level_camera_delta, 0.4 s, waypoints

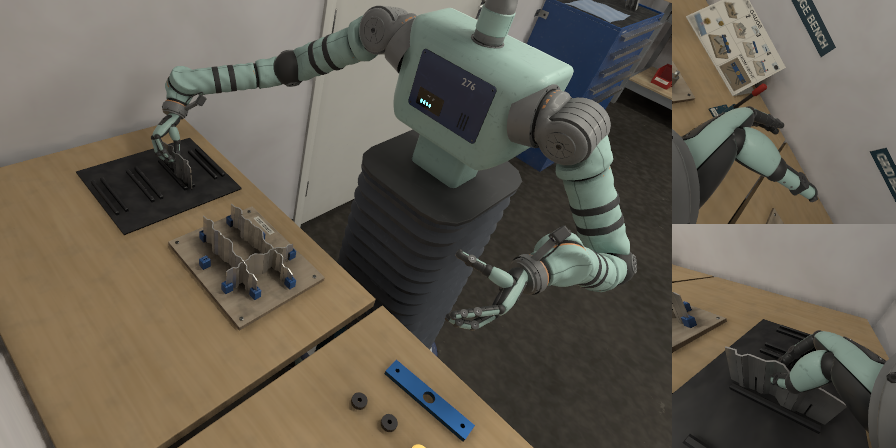R -297 798 1030, 38 82 -42, -74 0 -67, 0, tips 13 33 104, 18 43 104, 4 42 102. L 278 531 468, -99 -8 13, 15 -39 91, 81, tips 13 10 103, 18 -89 104, 3 -89 105. Base. Camera 854, 11 68 73, 99 -17 0

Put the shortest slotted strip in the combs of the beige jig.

R503412497499503499500t501514496i499493496m500494496 L500500500500500500500 B500500500
